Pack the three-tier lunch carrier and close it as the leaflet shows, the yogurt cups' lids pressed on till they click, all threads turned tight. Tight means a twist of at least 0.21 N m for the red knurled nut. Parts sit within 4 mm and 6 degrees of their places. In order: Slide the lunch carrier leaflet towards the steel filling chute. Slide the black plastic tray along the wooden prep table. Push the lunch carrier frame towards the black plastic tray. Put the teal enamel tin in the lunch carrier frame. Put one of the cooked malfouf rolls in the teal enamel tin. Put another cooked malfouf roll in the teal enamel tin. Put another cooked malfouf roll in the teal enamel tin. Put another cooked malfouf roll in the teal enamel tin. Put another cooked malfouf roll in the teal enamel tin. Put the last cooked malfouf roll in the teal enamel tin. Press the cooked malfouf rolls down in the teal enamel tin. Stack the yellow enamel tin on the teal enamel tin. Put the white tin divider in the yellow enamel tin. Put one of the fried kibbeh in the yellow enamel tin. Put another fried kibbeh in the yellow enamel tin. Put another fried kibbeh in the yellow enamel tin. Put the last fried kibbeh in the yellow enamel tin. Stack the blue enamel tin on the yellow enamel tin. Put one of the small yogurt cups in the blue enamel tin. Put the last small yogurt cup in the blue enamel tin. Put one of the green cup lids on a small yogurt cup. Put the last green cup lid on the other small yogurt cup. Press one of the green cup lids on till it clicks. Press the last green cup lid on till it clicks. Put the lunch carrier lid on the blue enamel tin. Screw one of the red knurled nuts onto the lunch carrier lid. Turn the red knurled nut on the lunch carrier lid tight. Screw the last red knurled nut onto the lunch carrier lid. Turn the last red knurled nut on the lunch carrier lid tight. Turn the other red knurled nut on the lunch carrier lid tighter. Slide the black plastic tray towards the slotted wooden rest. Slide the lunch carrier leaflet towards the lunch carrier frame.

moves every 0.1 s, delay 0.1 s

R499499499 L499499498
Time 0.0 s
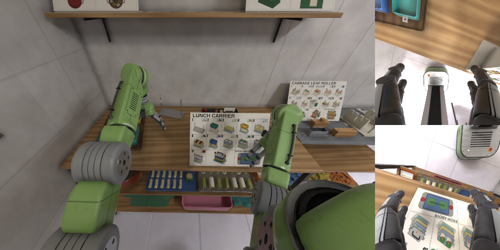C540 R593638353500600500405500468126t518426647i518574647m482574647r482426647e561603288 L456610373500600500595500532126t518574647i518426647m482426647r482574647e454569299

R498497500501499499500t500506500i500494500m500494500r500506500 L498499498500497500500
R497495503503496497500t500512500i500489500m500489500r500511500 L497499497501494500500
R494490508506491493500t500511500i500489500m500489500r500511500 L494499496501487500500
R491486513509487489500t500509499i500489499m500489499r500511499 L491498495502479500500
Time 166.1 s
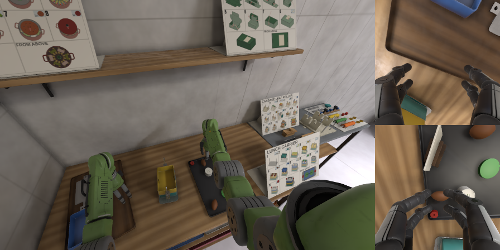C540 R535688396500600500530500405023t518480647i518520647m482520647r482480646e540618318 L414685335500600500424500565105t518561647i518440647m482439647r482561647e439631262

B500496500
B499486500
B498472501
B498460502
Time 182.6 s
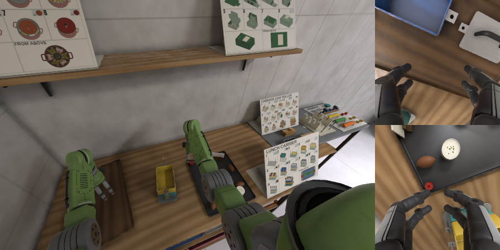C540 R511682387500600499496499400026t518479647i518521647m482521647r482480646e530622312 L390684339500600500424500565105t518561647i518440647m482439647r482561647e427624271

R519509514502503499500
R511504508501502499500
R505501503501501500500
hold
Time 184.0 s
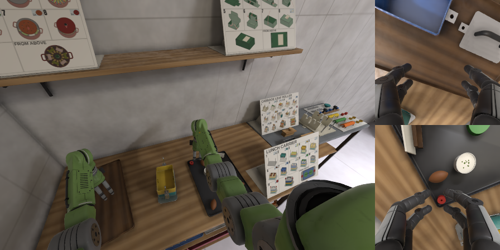C540 R520687394500600500490500401024t518480647i518520647m482520647r482480646e534620318 L391684339500600500424500565105t518561647i518440647m482439647r482561647e427624270

B500487501
B499474501
B499461501
B498453501
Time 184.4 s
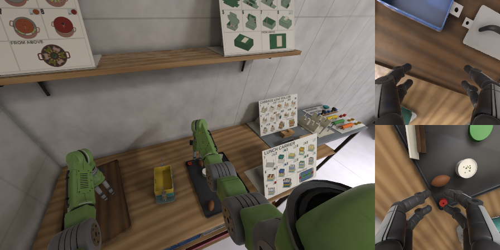C540 R522687395501600500490500401024t518480647i518520647m482520647r482480646e535620318 L392685340501600500424500565105t518561647i518440647m482439647r482561647e428624271

B498448501
B498448501
B499452501
B499461501
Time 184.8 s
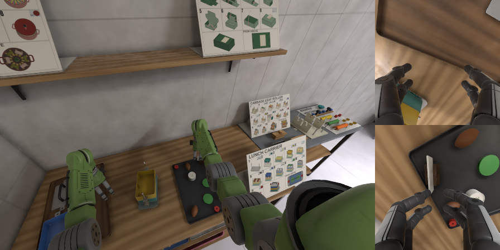C540 R519687394499600500490500401024t518480647i518520647m482520647r482480646e529620316 L390684339500600500424500565105t518561647i518440647m482439647r482561647e422624269

B499473501
R495497497 B500487501
hold
hold
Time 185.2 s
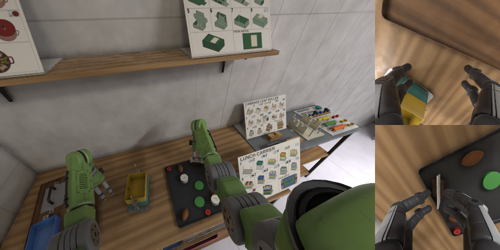C540 R518687394499600500490500401024t518480647i518520647m482520647r482480646e531620317 L389684339500600500424500565105t518561647i518440647m482439647r482561647e424624270

hold
hold
hold
hold
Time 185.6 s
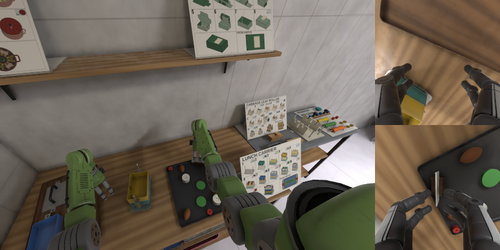C540 R520687394500600500490500401024t518480647i518520647m482520647r482480646e534620318 L391684339500600500424500565105t518561647i518440647m482439647r482561647e428624271

hold
hold
hold
hold
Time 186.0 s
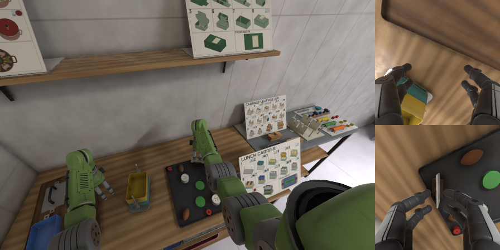C540 R520687394500600500490500401024t518480647i518520647m482520647r482480646e533620318 L390684339500600500424500565105t518561647i518440647m482439647r482561647e426624270

hold
hold
hold
hold
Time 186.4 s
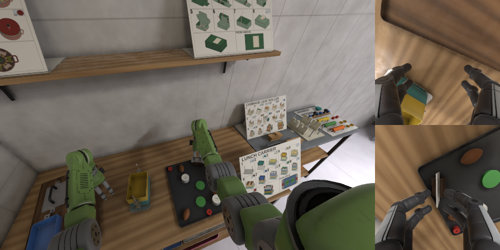C540 R520687394500600500490500401024t518480647i518520647m482520647r482480646e534620318 L391684339500600500424500565105t518561647i518440647m482439647r482561647e427624270

R501500498
R501504498
R502510499
R503518500500501500500
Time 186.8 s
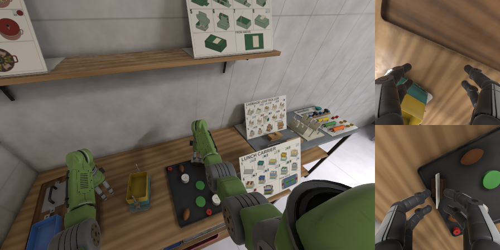C540 R520689394500600500490500401024t518480647i518520647m482520647r482480646e534620318 L391684339500600500424500565105t518561647i518440647m482439647r482561647e427624270

R504523500
R503520499
R501512499
R500505498501501500500
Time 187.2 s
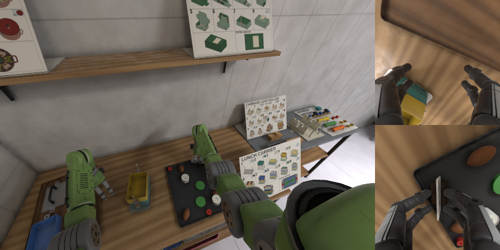C540 R521698394500600499489499401024t518480647i518520647m482520647r482480646e534619319 L390684339500600500424500565105t518561647i518440647m482439647r482561647e427624270

hold
hold
hold
hold
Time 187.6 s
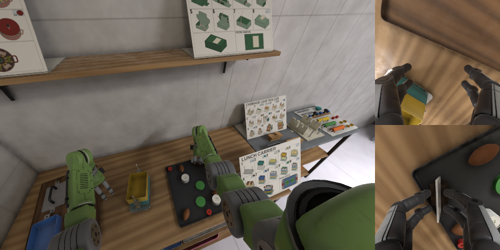C540 R521698394500600500488500401024t518480647i518520647m482520647r482480646e534620319 L391684339500600500424500565105t518561647i518440647m482439647r482561647e427624270

hold
R502499499
hold
hold
hold
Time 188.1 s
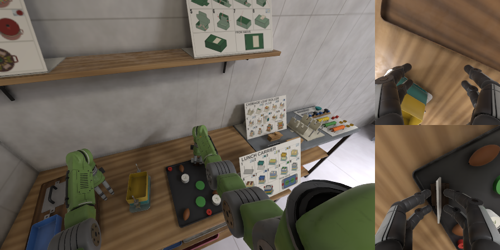C540 R521698394500600500488500401024t518480647i518520647m482520647r482480646e534620319 L391684339500600500424500565105t518561647i518440647m482439647r482561647e427624270

Rt500505500i500495500m500495500r500504500
hold
Rt500505500i500494500m500495500r500504500
Rt500505500i500494500m500495500r500504500
Rt500505500i500494500m500495500r500504500
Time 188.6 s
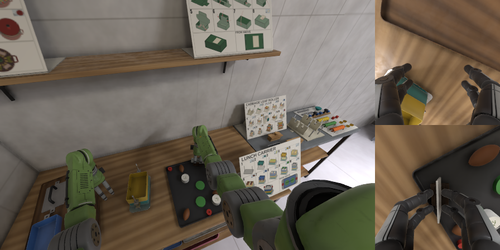C540 R521698394500600500488500401014t518485647i518515647m482515647r482484646e534620319 L391684339500600500424500565105t518561647i518440647m482439647r482561647e427624270

Rt500505500i500494500m500495500r500504500
Rt500505500i500494500m500495500r500504501
Rt500505500i500494500m500495500r500504501
Rt500501500i500499500m500500499r500505500
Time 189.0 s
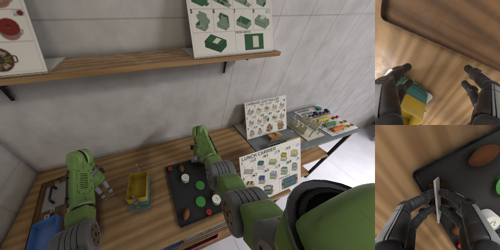C540 R521698394500600500488500401002t518491647i518509647m482511647r482488647e534620319 L391684339500600500424500565105t518561647i518440647m482439647r482561647e427624270

Ri500499499m500500499r500506499
Rt500503499i500495498m500496499r500503499
Rt500508497i500489496m500490497r500507497
Rt500512495i500483493m500483494r500512494
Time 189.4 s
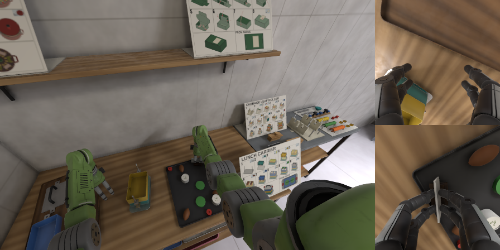C540 R521698394500600500488500401001t518492647i518508647m482510647r482493646e534620319 L390684339500600500424500565105t518561647i518440647m482439647r482561647e427624270

Rt500513494i500481491m500481491r500515492
R501498499500497500500
R501499499500493500500m500483492
R501499498500489500500
